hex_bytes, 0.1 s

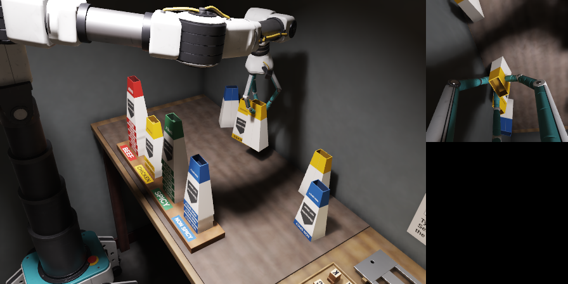R 175 601 1061, 12 99 11, -96 8 28, 34, tips 0 -21 199, 23 14 200, -19 10 199. Base. Camera 1616, 2 58 82, 100 -3 0

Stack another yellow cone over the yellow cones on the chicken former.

8248A07677C57E2661E558008008008008008008178007FF800800800
